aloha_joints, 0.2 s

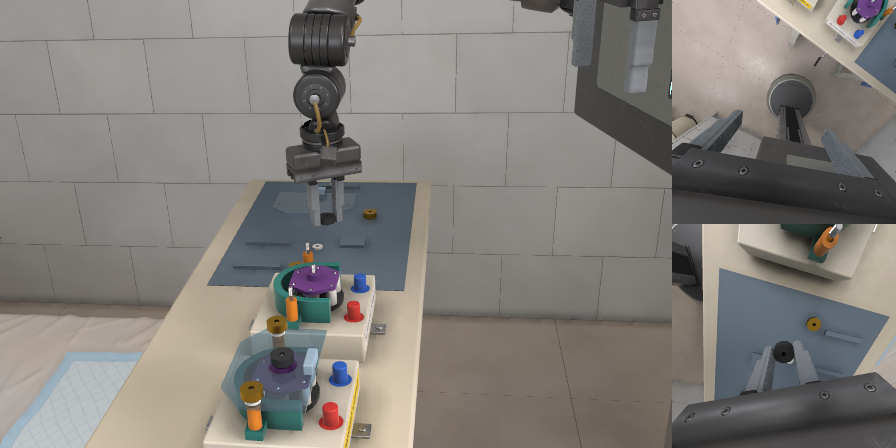R joints 100 31 -118 103 -66 3 -119, 514 -244 91, 0 0 -100, 98 17 0, 27. L joints 144 27 -83 144 -59 51 -135, 255 142 403, 0 0 -100, 0 -100 0, 110. Torso joints 829. Base. Camera 684 932 623, -14 -90 -42, -98 18 -4
[2.505, 0.470, -1.447, 2.513, -1.034, 0.884, -2.354, 1.00, 1.740, 0.538, -2.059, 1.801, -1.153, 0.051, -2.077, 0.24, 0.829, 0.000, 0.000, 0.000]

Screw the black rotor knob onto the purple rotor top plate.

[2.506, 0.471, -1.446, 2.514, -1.033, 0.885, -2.353, 1.00, 1.763, 0.428, -2.035, 1.743, -1.168, 0.105, -2.176, 0.00, 0.829, 0.000, 0.000, 0.000]
